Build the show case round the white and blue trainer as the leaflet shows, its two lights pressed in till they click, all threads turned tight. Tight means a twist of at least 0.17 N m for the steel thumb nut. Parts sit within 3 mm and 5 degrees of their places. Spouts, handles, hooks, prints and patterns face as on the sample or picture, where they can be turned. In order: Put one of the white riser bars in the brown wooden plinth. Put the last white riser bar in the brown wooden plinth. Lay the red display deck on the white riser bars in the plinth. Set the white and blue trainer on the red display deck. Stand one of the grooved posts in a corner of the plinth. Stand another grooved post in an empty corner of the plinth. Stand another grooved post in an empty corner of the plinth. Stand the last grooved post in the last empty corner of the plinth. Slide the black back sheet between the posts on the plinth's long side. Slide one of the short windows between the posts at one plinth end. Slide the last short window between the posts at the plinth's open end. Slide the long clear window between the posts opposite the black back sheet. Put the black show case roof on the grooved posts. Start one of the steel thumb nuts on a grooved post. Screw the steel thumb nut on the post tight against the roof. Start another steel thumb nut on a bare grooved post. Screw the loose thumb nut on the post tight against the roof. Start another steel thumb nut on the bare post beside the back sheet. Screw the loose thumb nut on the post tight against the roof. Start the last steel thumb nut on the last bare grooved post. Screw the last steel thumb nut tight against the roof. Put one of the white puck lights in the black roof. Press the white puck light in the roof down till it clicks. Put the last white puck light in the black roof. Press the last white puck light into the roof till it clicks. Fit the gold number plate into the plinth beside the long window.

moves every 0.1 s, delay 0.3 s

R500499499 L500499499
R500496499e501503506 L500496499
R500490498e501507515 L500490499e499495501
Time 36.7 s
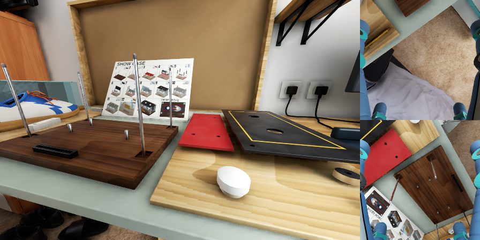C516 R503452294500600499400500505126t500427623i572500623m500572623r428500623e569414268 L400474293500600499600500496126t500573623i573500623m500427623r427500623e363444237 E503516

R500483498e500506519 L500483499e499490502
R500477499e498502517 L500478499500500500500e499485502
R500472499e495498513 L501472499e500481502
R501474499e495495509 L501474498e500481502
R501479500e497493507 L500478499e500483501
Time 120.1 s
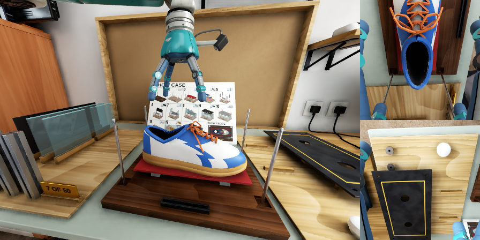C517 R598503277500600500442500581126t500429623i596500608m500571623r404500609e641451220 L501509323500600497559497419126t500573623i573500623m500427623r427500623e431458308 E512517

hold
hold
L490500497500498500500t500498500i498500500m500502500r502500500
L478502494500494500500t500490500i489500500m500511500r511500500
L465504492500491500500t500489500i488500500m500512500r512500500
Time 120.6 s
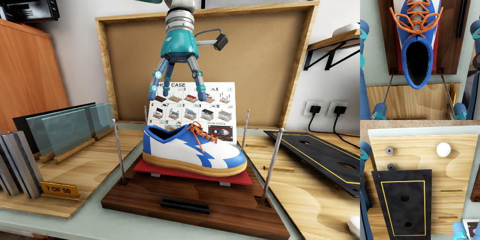C517 R598503277500600500442500581126t500429623i596500608m500571623r404500609e641452220 L501509323500600497559497419126t500573623i573500623m500427623r427500623e431452306 E512517

L457505489500488500500t500490500i489500500m500511500r511500500
L453505488501487500500t500493500i489500500m500511500r511500500e454496488
L450505488501486501500t500494500i488500500m500512500r512500500e453495484
L450505488500486501500t500495500i488500500m500511500r511500500e454497481
L451506487500486500500t500494500i488500500m500511500r511500500
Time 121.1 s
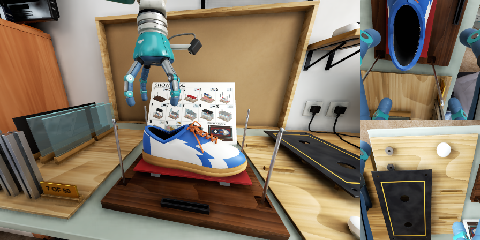C517 R598503277500600500442500581126t500429623i596500608m500571623r404500609e641452220 L485512319501600497571497429106t500560624i560500623m500441623r440500623e417452304 E512517

L450506487500486500500t500493499i488500500m500512500r512500500
L450506488500486501500t500492500i488500500m500512500r512500500
L450506488500486501500t500491500i488500500m500512500r512500500
L450506488500486501500t500491500i488500500m500512500r512500500
L449506488500486501500t500490500i489500500m500511500r511500500
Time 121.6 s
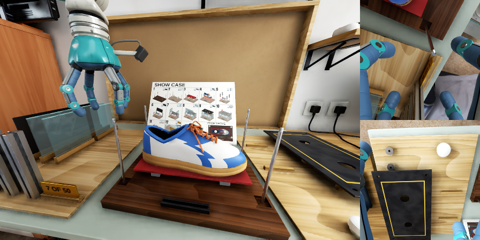C517 R598503277500600500442500581126t500429623i596500608m500571623r404500609e641452220 L457515312501600498587498451078t500550623i542500623m500458623r458500623e391451293 E512517

L450506488500486501500t500488500i494500500m500506500r506500500
L453505488500487500500t500488500i496500500m500504500r504500500
L456505489500488500500t500497499i495500499m500505499r505500499
L466504492500491501500t500491497i485500495m500516495r516500495
L477502494500494501500t500496499i496500499m500504499r504500499
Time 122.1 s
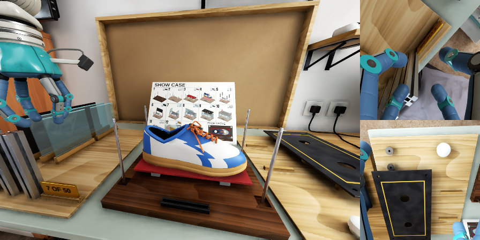C517 R598503277500600500442500581126t500429623i596500608m500571623r404500609e641452220 L430519305500600499597499476048t500534624i527500623m500472623r472500623e370453272 E512517

L490500497t500489497i489500495m500511495r511500495
L497499499t500500501i508500502m500492502r492500502
hold
Lt500503502i509500503m500491503r491500503
hold
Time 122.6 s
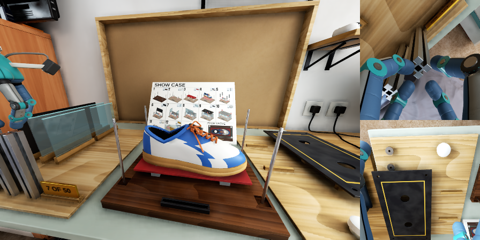C517 R598503277500600500442500581126t500429623i596500608m500571623r404500609e641452220 L417521302500600499599500488025t500523621i516500620m500484620r484500620e363454257 E512517

hold
L500499500
L501500500
hold
hold
hold
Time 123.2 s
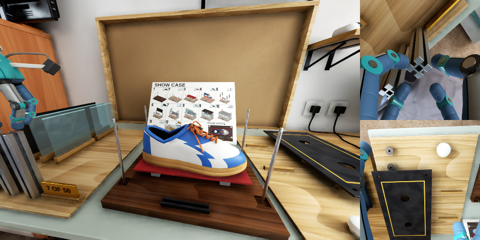C517 R598503277500600500442500581126t500429623i596500608m500571623r404500609e641452220 L417521302500600499599500488038t500526623i525500623m500474623r474500623e363454257 E512517

L499506500t500498499i497500499m500503499r503500499
L499513500t500491497i488500496m500512496r512500496
L499515500t500497499i496500499m500504499r504500499
L499513500t500492497i488500495m500512495r512500495
L499507500t500501501i500500501m500500501r500500501
Lt500495498i492500497m500508497r509500497
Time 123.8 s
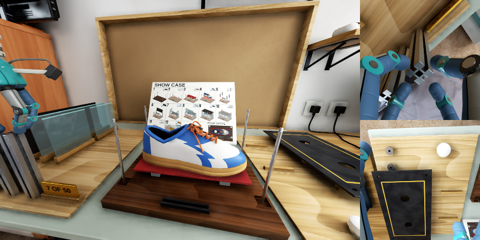C517 R598503277500600500442500581126t500429623i596500608m500571623r404500609e641452220 L417525303500600499599500488031t500522622i522500622m500478622r478500622e363455258 E512517

Lt500505503i507500504m500493504r493500504
Lt500501502m500493503r494500503
Lt500498499i495500498m500505498r505500498
Lt500487494i480500490m500520490r520500490
Lt500482490i472500483m500528483r528500483
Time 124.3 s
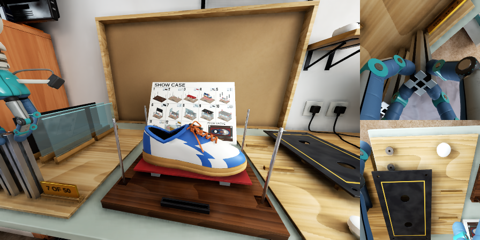C517 R598503277500600500442500581126t500429623i596500608m500571623r404500609e641452220 L417528303500600499599500488022t500519621i517500621m500483621r483500621e363456259 E512517

Lt500501501i499500500m500500501r501500500
Lt500495498i489500495m500510496r511500495
Lt500487493i479500488m500520488r521500488
Lt500484491i476500485m500523485r524500485
hold
